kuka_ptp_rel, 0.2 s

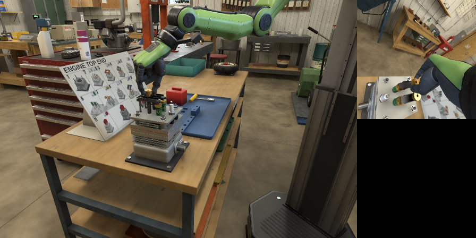R joints 40 5 58 -57 -5, 708 -220 1044, 5 -12 -99, 100 1 5, 8, tips 15 30 124, 15 63 125, 7 45 63, -10 43 56. Torso joints 923. Base. Camera 969 365 1240, -48 -77 -42, -85 53 -1

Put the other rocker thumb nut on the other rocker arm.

PTP_REL {A1 0.02, A2 0.00, A3 -0.12, A4 0.11, A5 0.00}
GRIP(0.0)
